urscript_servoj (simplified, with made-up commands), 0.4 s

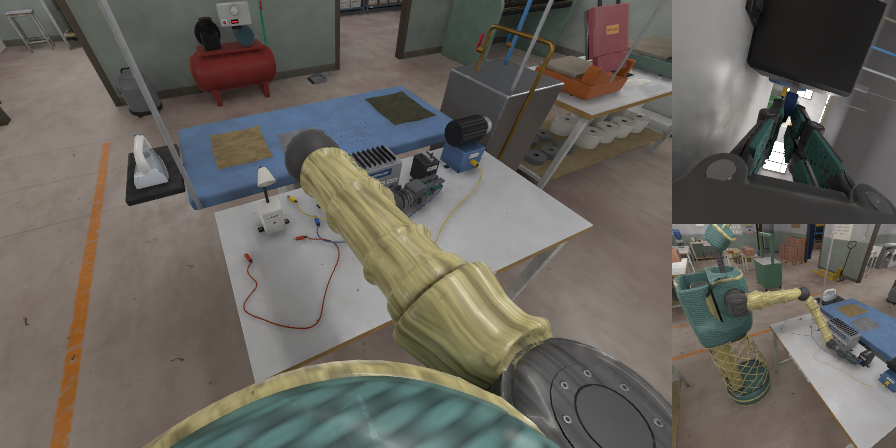R joints 89 -4 -43 83 -90 -46 86, 732 -751 50, 15 -99 -2, 0 -1 100, 13. Torso joints 741. Base. Head -26 47. Camera 119 -34 739, 62 -30 -73, -44 -90 0
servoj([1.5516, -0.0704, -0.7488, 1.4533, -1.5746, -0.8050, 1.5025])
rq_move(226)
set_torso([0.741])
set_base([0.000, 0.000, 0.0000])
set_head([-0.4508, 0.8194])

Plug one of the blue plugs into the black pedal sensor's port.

servoj([1.5620, -0.0570, -0.7305, 1.4190, -1.5325, -0.8116, 1.4438])
rq_move(255)
set_base([0.000, 0.000, 0.0009])
